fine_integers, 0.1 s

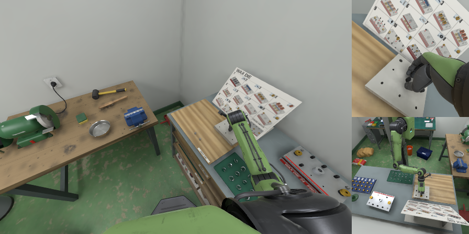R 492 -433 51, 0 0 -100, 47 -88 0, 21, tips 15 29 124, 24 65 126, 6 65 126, -10 40 66. Base. Camera 126 -12 675, 63 -10 -77, -15 -99 0
49220,-43338,5052,-30453,-7650,30,2148,1481,2863,12437,2374,6484,12552,627,6538,12567,-982,4019,6622,0,0,0

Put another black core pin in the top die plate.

49206,-43380,4990,-30433,-7771,54,2158,1463,2855,12435,2372,6492,12551,624,6546,12564,-983,4008,6579,0,0,0
